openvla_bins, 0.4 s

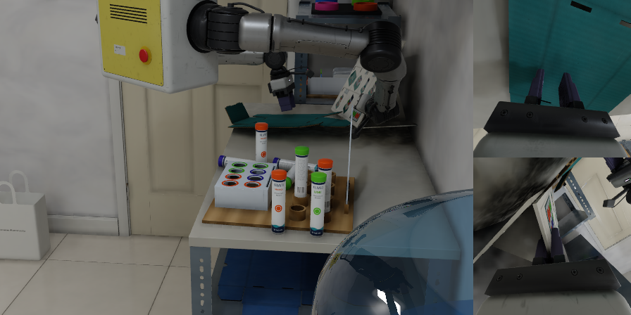R 408 -160 2083, -11 -10 99, -88 -45 -14, 3. L 178 -178 2273, 25 94 24, -36 32 -88, 29. Base. Camera 1528, 0 -94 -34

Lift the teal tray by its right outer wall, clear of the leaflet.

128 128 128 128 128 128 0 185 139 84 123 123 115 111 128 128 128
